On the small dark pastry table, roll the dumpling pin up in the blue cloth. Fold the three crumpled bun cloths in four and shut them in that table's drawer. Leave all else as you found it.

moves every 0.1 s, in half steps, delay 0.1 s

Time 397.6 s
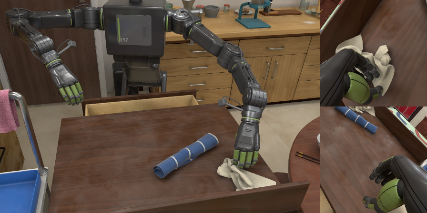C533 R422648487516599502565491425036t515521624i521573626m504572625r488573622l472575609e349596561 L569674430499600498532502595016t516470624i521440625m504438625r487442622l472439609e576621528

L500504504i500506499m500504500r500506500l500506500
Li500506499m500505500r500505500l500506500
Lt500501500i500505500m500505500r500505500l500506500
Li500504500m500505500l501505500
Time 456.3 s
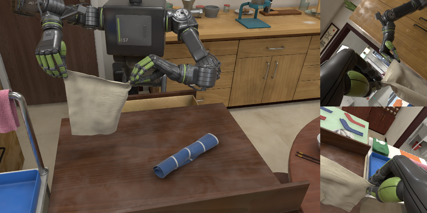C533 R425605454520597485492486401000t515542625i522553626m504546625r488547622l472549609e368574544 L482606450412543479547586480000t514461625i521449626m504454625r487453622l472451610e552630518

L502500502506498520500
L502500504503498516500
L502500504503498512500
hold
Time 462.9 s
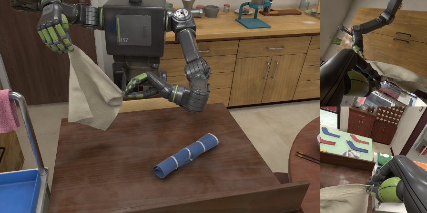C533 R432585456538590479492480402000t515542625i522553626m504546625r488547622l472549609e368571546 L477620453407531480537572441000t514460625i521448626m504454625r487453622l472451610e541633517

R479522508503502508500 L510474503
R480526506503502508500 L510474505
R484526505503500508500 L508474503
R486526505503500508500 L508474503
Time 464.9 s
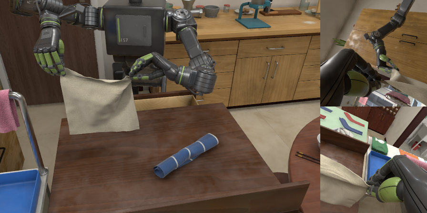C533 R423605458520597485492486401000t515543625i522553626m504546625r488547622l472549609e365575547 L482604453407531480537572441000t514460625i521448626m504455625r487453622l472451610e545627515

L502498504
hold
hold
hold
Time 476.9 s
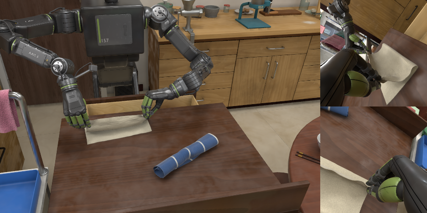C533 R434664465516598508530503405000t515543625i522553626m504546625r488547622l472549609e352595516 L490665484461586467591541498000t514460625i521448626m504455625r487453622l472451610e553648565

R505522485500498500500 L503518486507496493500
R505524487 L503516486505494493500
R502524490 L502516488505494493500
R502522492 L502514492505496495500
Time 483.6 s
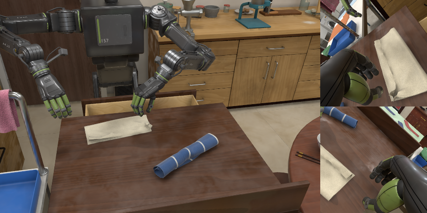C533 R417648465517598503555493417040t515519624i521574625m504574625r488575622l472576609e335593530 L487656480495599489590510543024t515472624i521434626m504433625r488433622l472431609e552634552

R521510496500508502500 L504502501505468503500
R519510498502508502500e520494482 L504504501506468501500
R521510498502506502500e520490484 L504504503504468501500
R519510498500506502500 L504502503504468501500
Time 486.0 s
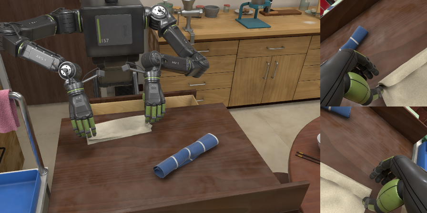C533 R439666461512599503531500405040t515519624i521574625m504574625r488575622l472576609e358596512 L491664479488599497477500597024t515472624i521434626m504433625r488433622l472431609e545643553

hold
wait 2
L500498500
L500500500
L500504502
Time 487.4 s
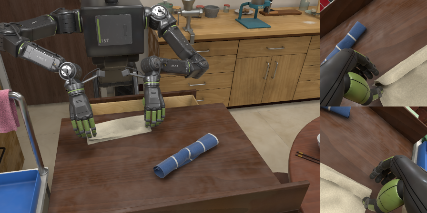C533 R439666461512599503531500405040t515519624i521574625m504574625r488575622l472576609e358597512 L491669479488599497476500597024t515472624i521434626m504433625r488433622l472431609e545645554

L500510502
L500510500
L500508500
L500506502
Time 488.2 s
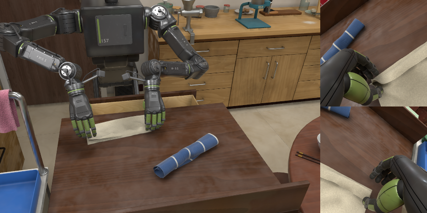C533 R439666461512599503531500405040t515519624i521574625m504574625r488575622l472576609e358597512 L491673479488599497476500597024t515472624i521434626m504433625r488433622l472431609e546646555

hold
Lt500496500i500506500m500505500r500505500l500505500
hold
Lt500496500i500507500m500505500r500505500l500505500
Lt500496500i500507499m500505500r500505500l500505500
Li500507499m500505500r500505500l500505500
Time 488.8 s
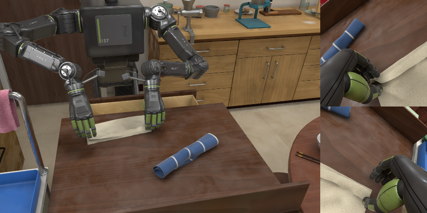C533 R439666461512599503531500405040t515519624i521574625m504574625r488575622l472576609e358597512 L491673479488599497476500597015t515469624i521440626m504438625r488438622l472436609e546646555

Lt500496500i500506500m500505500r500505500l500505500
Lt500496500i500504500m500505500r500505500l500505500
Lt500496500i500505500m500505500r500505500l501505500
Lt500496500i500505499m500505500r500506500l501505500
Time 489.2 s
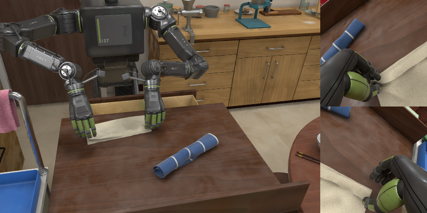C533 R439666461512599503531500405040t515519624i521574625m504574625r488575622l472576609e358597512 L491673479488599497476500597004t515464624i521447626m504444625r488444622l472442609e546646555

Lt500496500i500505499m500506500r500506500l500505500
Lt500495500m500506500r500506500l500505500
Lt500494500l500504500
Lt500492499
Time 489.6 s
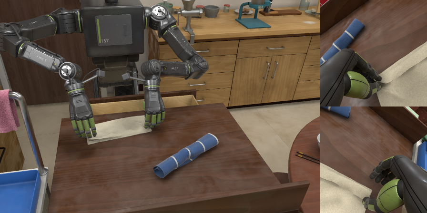C533 R439666461512599503531500405040t515519624i521574625m504574625r488575622l472576609e358597512 L491673479488599497476500597000t515462625i522450626m504451626r487451622l472448609e546646555

Lt500494498i499504499m500503499
Lt501489497i499507498m501504498
Lt501486495i499509497m501505497
hold
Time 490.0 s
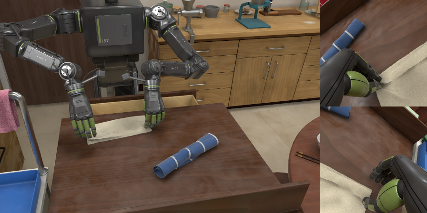C533 R439666461512599503531500405040t515519624i521574625m504574625r488575622l472576609e358597512 L491673479488599497476500597000t515461626i522450626m504452626r488453622l472451609e546646555

hold
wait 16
L500496502
L500492502
L500488500
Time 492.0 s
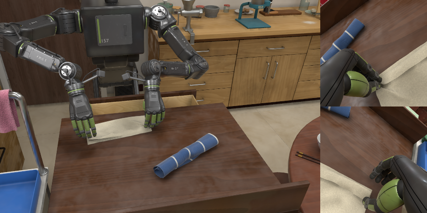C533 R439666461512599503531500405040t515519624i521574625m504574625r488575622l472576609e358597512 L491673479488599497476500597000t514460625i522452625m504452626r488453622l472451609e546646555

L500484500
L500482500
L500482500
L500482500
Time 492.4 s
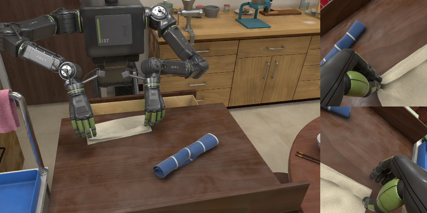C533 R439666461512599503531500405040t515519624i521574625m504574625r488575622l472576609e358597512 L491670479488599497476500597000t514460625i522452625m504452626r488453622l472451609e545645554

L500482502
L500482502
L502484500
L502488500
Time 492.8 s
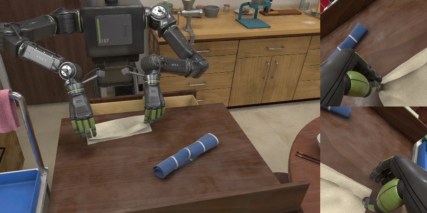C533 R439666461512599503531500405040t515519624i521574625m504574625r488575622l472576609e358597512 L491667479488599497476500597000t514460625i522452625m504452626r488453622l472451609e545643553

L500490502
L500494502
hold
hold
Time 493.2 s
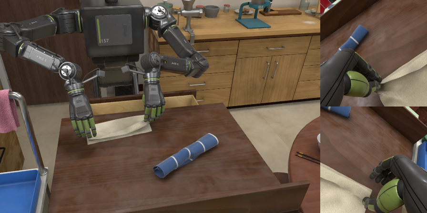C533 R439666461512599503531500405040t515519624i521574625m504574625r488575622l472576609e358597512 L491665478488599497476500597000t514460625i522452625m504452626r488453622l472451609e545643552

hold
R504496503 L502496502
R507496504 L502492502500502502500
R513498507 L500490502499506504500
R517498507 L500488502499508504500
R519498508500500498500 L500486502499508506500
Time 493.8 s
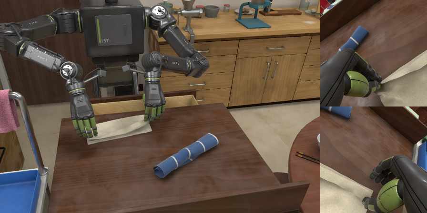C533 R441666461512599503531500405040t515519624i521574625m504574625r488575622l472576609e359597512 L491664478487599497478500597000t514460625i522452625m504452626r488453622l472451609e546643553

R521498508e516498493 L500484500499508506500
R520498510e520494492 L500486500499510506500
R521498508500500498500 L500484500499510506500
R521498508 L502486502499508506500
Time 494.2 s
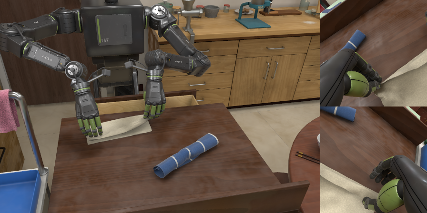C533 R445666462513599504531500405040t515519624i521574625m504574625r488575622l472576609e362596511 L491661478483598497484500599000t514460625i522453625m504452626r488453622l472451609e547641553

R521498508 L500484502499508506500
R521498508 L500484502499510506500
R520498510502500498500 L500484502499510506500
R519498508 L500486502499508506500
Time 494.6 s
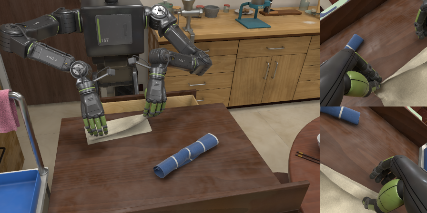C533 R450666464513599504531500405040t515519624i521574625m504574625r488575622l472576609e365597509 L491658478478598498491500600000t514460625i522453625m504452626r488453622l472451609e549641554

R517498507 L500488502499508504500
R513498507 L500490500499506504500
R509496506 L500492502
L500494502500502502500
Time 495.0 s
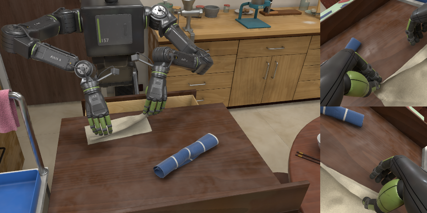C533 R453666465514599505531501405040t515519624i521574625m504574625r488575622l472576609e368597508 L490656478475597499497500600000t514460625i522453625m504452626r488453622l472451609e550640555

R502498502
hold
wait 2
R502498502
R505500505
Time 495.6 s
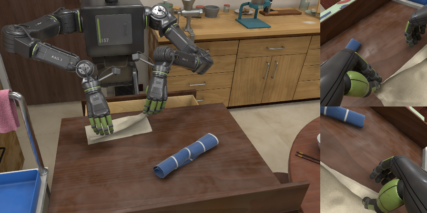C533 R454666465514599505531501405040t515519624i521574625m504574625r488575622l472576609e368597508 L491656478474597499498500600000t514460625i522453625m504452626r488453622l472451609e550640555

R509500508
R511502508498500502500
R511502506
R509504506
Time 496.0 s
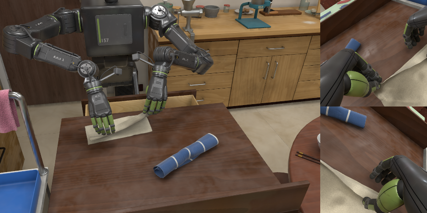C533 R456666466514599505531500405040t515519624i521574625m504574625r488575622l472576609e370597508 L490656478474597499498500600000t514460625i522453625m504452626r488453622l472451609e550640555

R507504505500500502500
R509504506
R509504506498500502500
R507504505498500502500
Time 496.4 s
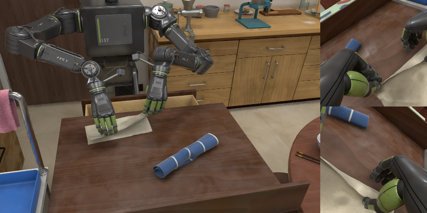C533 R458668467512599504531500405040t515519624i521574625m504574625r488575622l472576609e372598507 L490656478474597499498500600000t514460625i522453625m504452626r488453622l472451609e550640555

R505506505
R505508503500500502500
R504508503e515496497
R502508502e511496498
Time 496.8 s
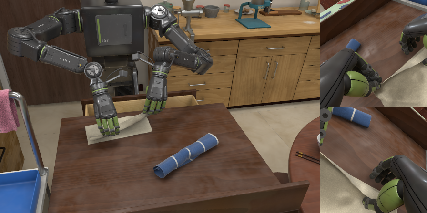C533 R459669468511599503531500405040t515519624i521574625m504574625r488575622l472576609e374599506 L490656478474597499498500600000t514460625i522453625m504452626r488453622l472451609e550640555

R500508500e504506499
R500510500
R500510500
R502508500
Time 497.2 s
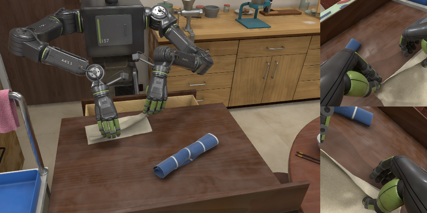C533 R460672468511599503531500405040t515519624i521574625m504574625r488575622l472576609e375599506 L490656478474597499498500600000t514460625i522453625m504452626r488453622l472451609e550640555

R502508498
R503506496
R501502494
R502498490
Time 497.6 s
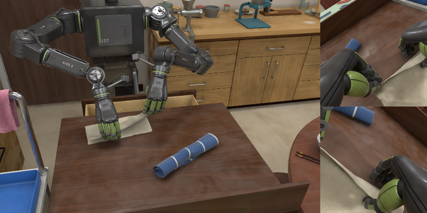C533 R460674467511599503531500405040t515519624i521574625m504574625r488575622l472576609e376601506 L490656478474597499498500600000t514460625i522453625m504452626r488453622l472451609e550640555

R502498490
R502498490
R500496490
R499496494
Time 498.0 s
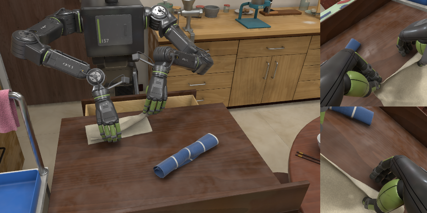C533 R461674464511599503531500405040t515519624i521574625m504574625r488575622l472576609e377601506 L490656478474597499498500600000t514460625i522453625m504452626r488453622l472451609e550640555

hold
hold
hold
R498498498500500502500t500504500i500497500m500496500r500497500l500495500
R497498495t500506500i500494500m500495500r500494500l500494500
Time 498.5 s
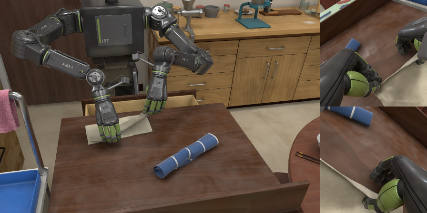C533 R461674463511599503531500405040t515519624i521574625m504574625r488575622l472576609e377601506 L490656478474597499498500600000t514460625i522453625m504452626r488453622l472451609e550640555

R493498495i500498500m500498500r500494500
R489498496t500504500i500496500m500495500l500496500
R486498497t500504500i500495500m500495500r500495500l500495500
R484498499t500504500m500495500r500495500
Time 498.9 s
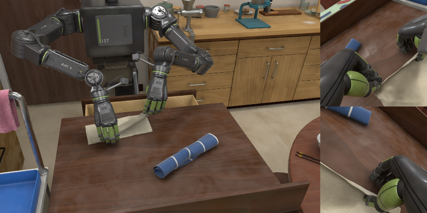C533 R459674462510599503531500405028t515525624i521569625m504568626r488568622l472569609e377601506 L491656478474597499498500600000t514460625i522453625m504452626r488453622l472451609e550640555

R482498500t500504500i500495500m500496500
R482496500t500504499i500498499m500498499r500495500l500495500
R482496500t500502500i500498500m500499500r500499500l500499500
R482498498t500503499i500499500m500499500r500495500l500495500
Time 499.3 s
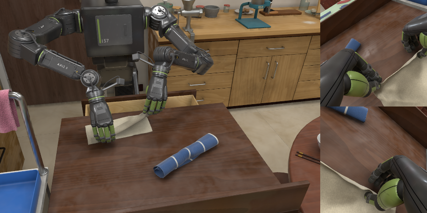C533 R455674461510599503531500405018t515530624i521563625m504563625r488562622l472564609e374601506 L490656478474597499498500600000t514460625i522453625m504452626r488453622l472451609e550640555

R482498498t500507498i500497499m500498499e491494502
R482498498t500499500i500500501m500499500r500502500l500502500
R482496498m500501500
R482498498i500501501
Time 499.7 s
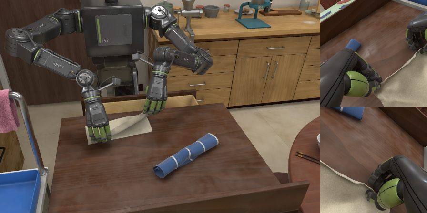C533 R452674461510599503531500405014t515533623i521563625m504562625r488561622l472563609e371600507 L490656478474597499498500600000t514460625i522453625m504452626r488453622l472451609e550640555

R482498498
R482496498
R482496498
R482496496
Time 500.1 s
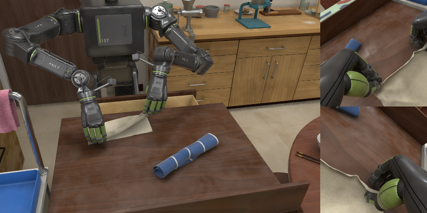C533 R448674460510599503531500405018t515530624i521563626m504564625r488563622l472566609e368600508 L490656478474597499498500600000t514460625i522453625m504452626r488453622l472451609e550640555

R483496495
R485496495
R484494497
R486494497
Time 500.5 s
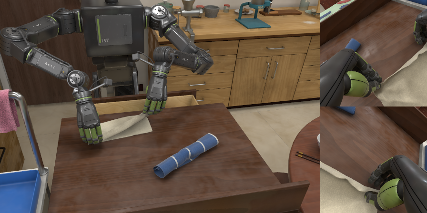C533 R444673459510599503531500405018t515530624i521563626m504564625r488563622l472566609e365600509 L490656478474597499498500600000t514460625i522453625m504452626r488453622l472451609e550640555

R490496498
R494496499
R496496499
hold
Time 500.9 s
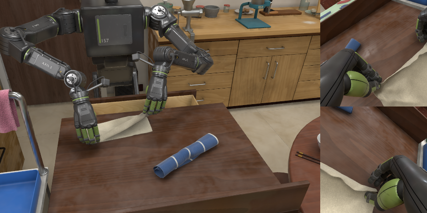C533 R442673458510599503531500405018t515530624i521563626m504564625r488563622l472566609e363600510 L490656478474597499498500600000t514460625i522453625m504452626r488453622l472451609e550640555

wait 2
R499500504500498502500
R499502504499496506500
R501504504496494507500
R502504502497494505500
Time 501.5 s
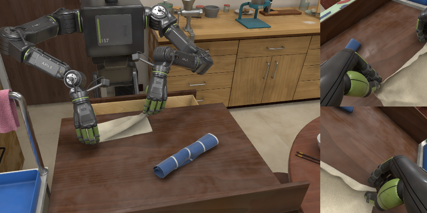C533 R442673458508600503533500405018t515530624i521563626m504564625r488563622l472566609e364600510 L490656478474597499498500600000t514460625i522453625m504452626r488453622l472451609e550640555

R500504502499494504500
R500502498
R501500496
R501500494
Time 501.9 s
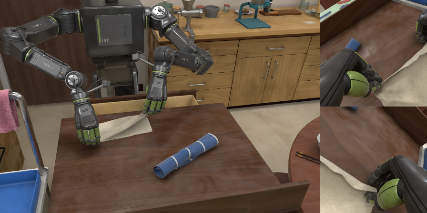C533 R442674458505600502536500407018t515530624i521563626m504564625r488563622l472566609e365600509 L490656478474597499498500600000t514460625i522453625m504452626r488453622l472451609e550640555

R501498496
hold
hold
Rt500504500i500494499m500495500r500495500l500495500
hold
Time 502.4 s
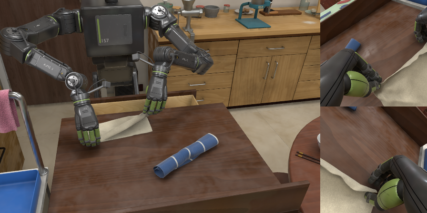C533 R442674457505600502536500407018t515530624i521563626m504564625r488563622l472566609e365600509 L490656478474597499498500600000t514460625i522453625m504452626r488453622l472451609e550640555

Ri500494500m500495500r500495500l500495500
Rt500503500i500496500m500495500r500495500l500495500
Rt500503500i500496500m500495500r500495500l500495500
Rt500503500i500495500m500495500r500495500l500495500
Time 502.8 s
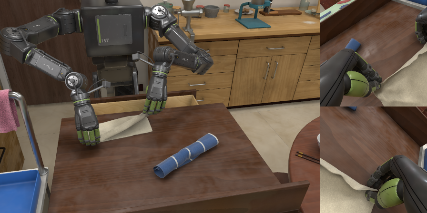C533 R442674457505600502536500407008t515534624i521556625m504558625r488557622l472559609e365600509 L490656478474597499498500600000t514460625i522453625m504452626r488453622l472451609e550640555

Rt500504500i500495500m500495500r500495500l500495500
Ri500495499m500495500r500495500l500495500
Rt500504500i500495499m500495500r500494500l500495500
Rt500505500m500495500
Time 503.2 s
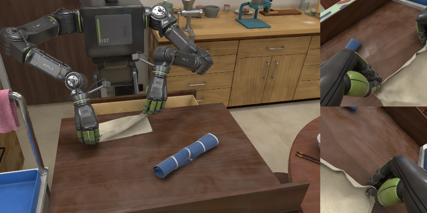C533 R442674457505600502536500407000t515537624i521551626m504551625r487551622l472553609e365600509 L490656478474597499498500600000t514460625i522453625m504452626r488453622l472451609e550640555

Rt500506500
Ri499497499m500499499
Rt501509497i499494498m500497498
Rt501513496i499492497m501495498l500499500
